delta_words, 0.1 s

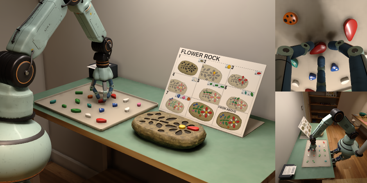R -164 723 1875, -1 100 -1, 96 0 -28, 34, tips 0 -25 147, 22 13 147, -22 13 147. Base. Camera 753, 0 35 94, 100 0 0

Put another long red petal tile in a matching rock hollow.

R down 7 tipaway 0t500500500i500500500m500501500 B500500500
